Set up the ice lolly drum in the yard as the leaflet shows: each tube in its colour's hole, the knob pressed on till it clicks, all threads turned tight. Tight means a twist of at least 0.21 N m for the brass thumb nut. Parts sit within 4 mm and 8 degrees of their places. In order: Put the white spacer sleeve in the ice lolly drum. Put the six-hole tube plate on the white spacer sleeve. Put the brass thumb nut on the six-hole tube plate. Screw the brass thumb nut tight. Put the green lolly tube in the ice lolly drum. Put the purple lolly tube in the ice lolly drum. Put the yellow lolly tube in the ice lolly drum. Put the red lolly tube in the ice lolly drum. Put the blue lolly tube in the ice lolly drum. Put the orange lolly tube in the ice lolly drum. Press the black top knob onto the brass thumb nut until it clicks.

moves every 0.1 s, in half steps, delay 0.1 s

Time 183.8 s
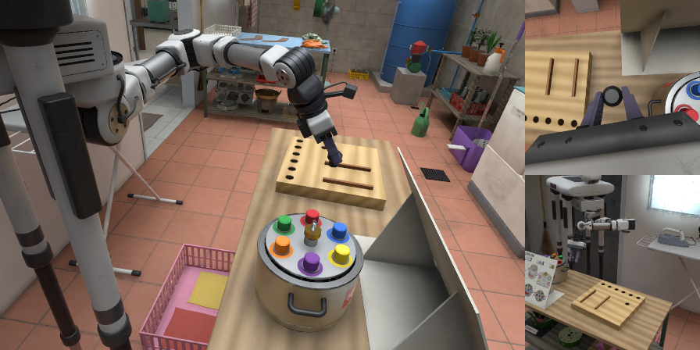C532 R549591416553585500501499400033e455548481

R464486394498518501500
R464486394498516501500
R462486394500516500500
R462484394500518500500
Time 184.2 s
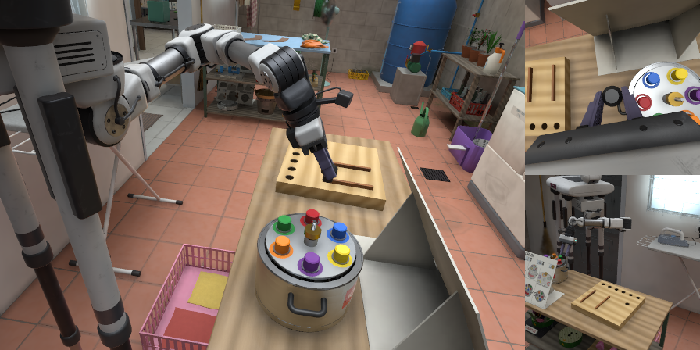C532 R541588394552585493489499401033e464544477

R464486394500518500500
R466492398500516500500
R468500405500516500500
R479518435498512501500
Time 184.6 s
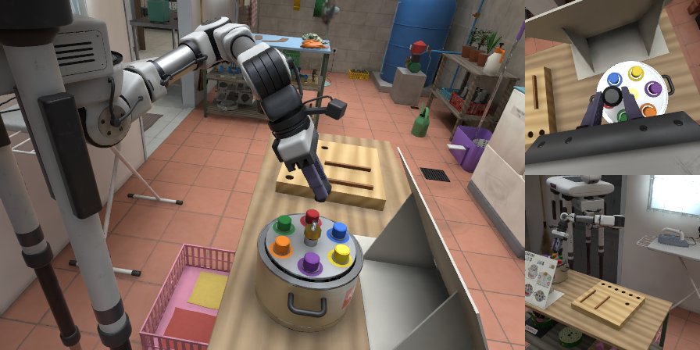C532 R533586373551585488477500403033e476539468

R488534468498508501500
R495528491
R499510498
hold
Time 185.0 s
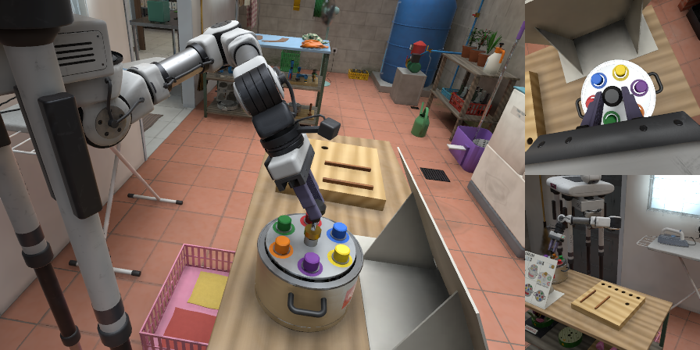C532 R531591366550585484472499404033e482539464

hold
R502510499
R502520499
R501524498
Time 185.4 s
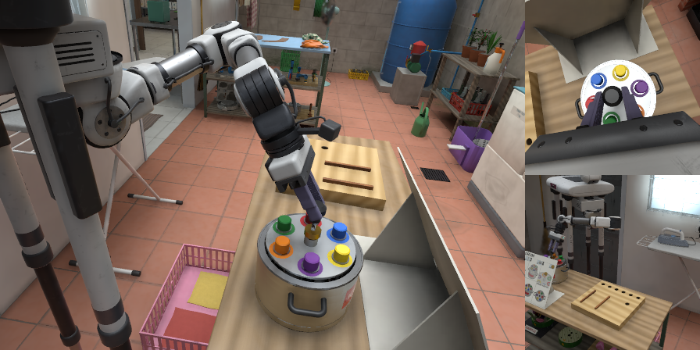C532 R531592366550585484472499404033e482540464

R502522499
R500522500
R500524500
hold
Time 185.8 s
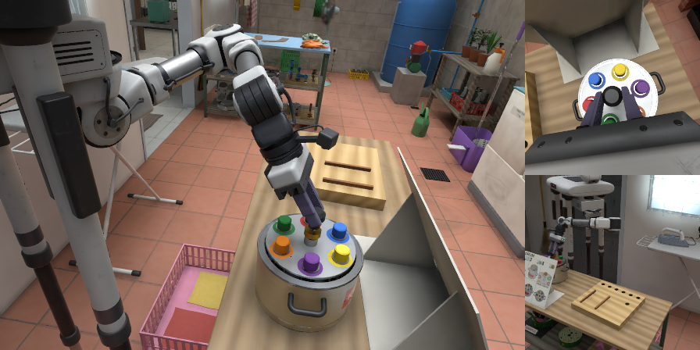C532 R531595366552584484472499404033e483541464

hold
R502516501
R502508501
R502502499
R500496500
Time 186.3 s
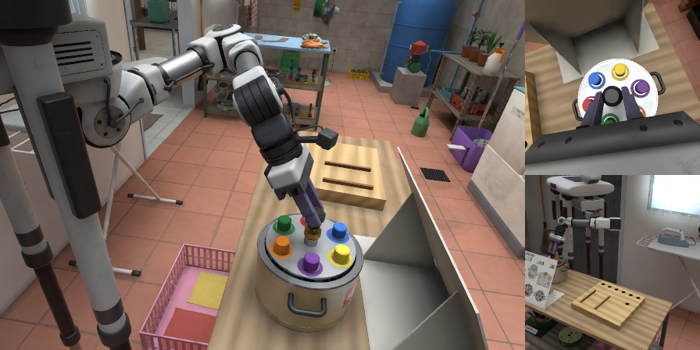C532 R531595366551584484472499404033e483542464

R500494500
hold
hold
R502496499
R500498500500500500519
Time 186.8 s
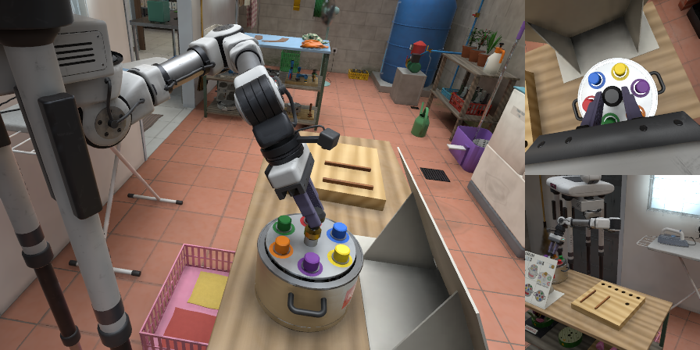C532 R531595366550585484472499404033e483541464

hold
hold
hold
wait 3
R500500500
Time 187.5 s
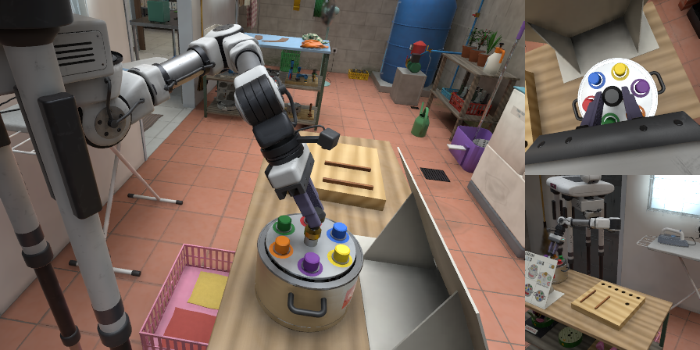C532 R531594366550585484472499404039e483541464

R500498500
R496482501
R492460502
R492434502
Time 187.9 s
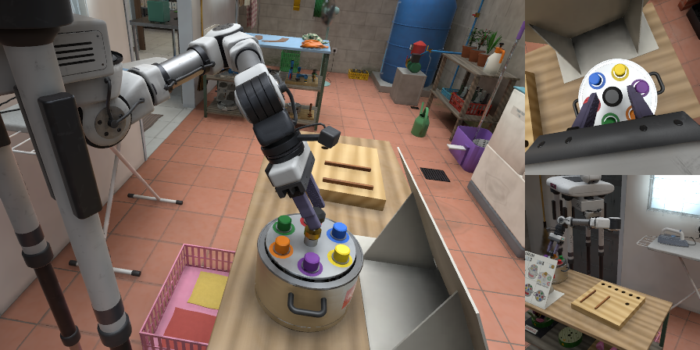C532 R531593366550585484472499404052e482541464

R488416503500500500510
R475412507
R458416512500500500523
R444426515
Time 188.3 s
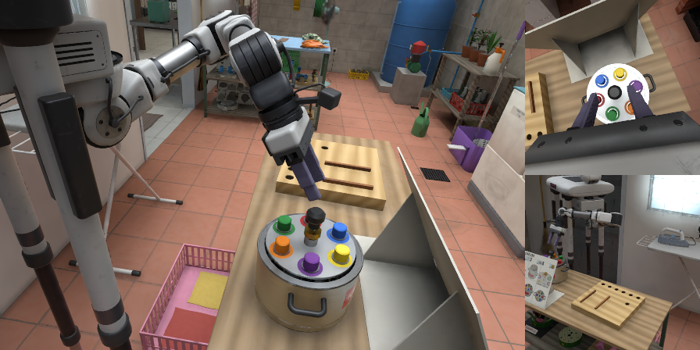C532 R528577367551585484472499404052e478534464

R440438516500500500515e466484512
R450454513
R465468510
R483482505
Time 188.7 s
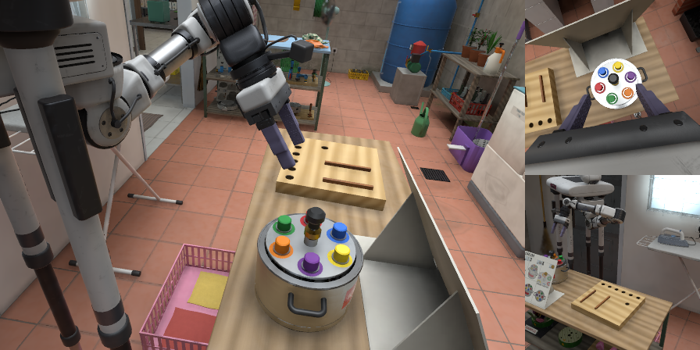C532 R517564370551585485472499404081e471530467

hold
R500500500
hold
hold
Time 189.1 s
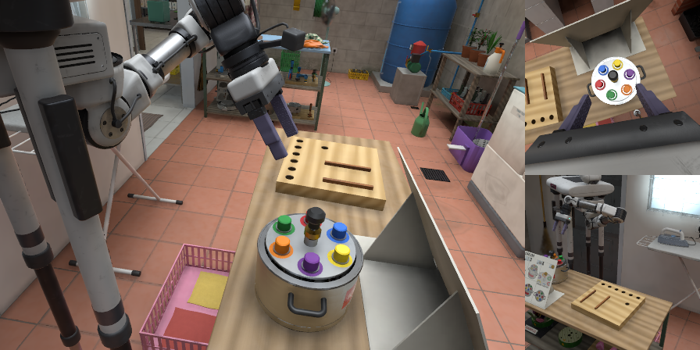C532 R515562371551585485473499404081e470529468

hold
hold
hold
hold
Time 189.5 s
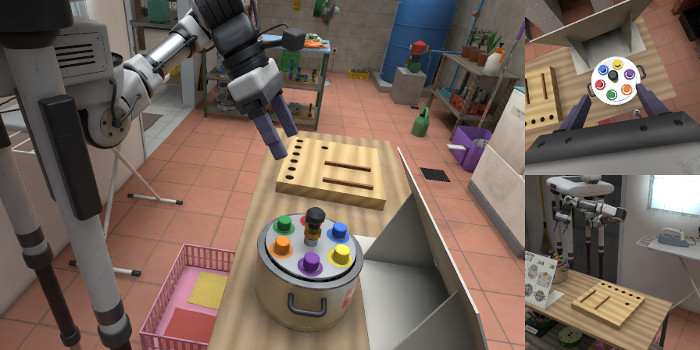C532 R515562371551585485473499404081e470529468

hold
hold
hold
hold
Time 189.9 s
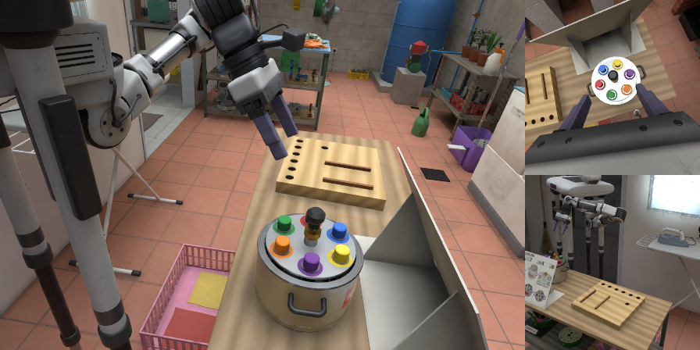C532 R515562371551585485473499404081e470529468

done
